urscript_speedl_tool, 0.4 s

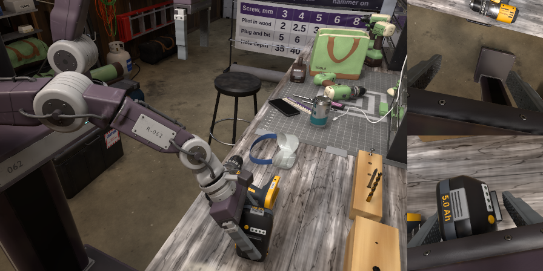R 124 573 434, 56 81 -17, -29 0 -96, 90. L -25 241 780, 0 100 0, -45 0 -89, 110. Camera 638, 0 56 83, 100 0 0

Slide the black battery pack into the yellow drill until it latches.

speedl(in_tool([-0.001, -0.002, 0.001, 0.00, -0.01, 0.00]), a=5) # right
rq_move(129) # right
speedl(in_tool([-0.001, 0.000, 0.000, 0.00, 0.00, 0.00]), a=5) # left
rq_move(0) # left
